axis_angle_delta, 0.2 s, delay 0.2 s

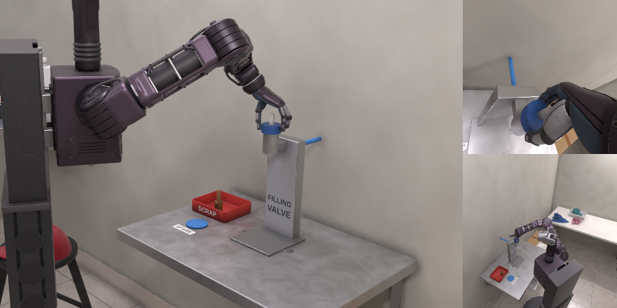R 538 9 346, 0 0 -100, 95 -31 0, 51, tips 10 7 104, 18 71 105, 3 71 105, -11 65 102, -23 66 92. Base. Camera -78 -1536 775, 30 91 -29, 95 -30 3

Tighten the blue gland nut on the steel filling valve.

position: -0.2 0.0 3.9; rotation: -0.70 0.64 0.33 0.5; gripper: 8.1; thumb: 0.3 -2.1 -0.2; index: 0.0 1.7 0.0; middle: 0.0 1.9 0.0; ring: 0.0 2.5 0.0; little: 0.0 2.1 -0.6
base: 0.0 0.0 0.0
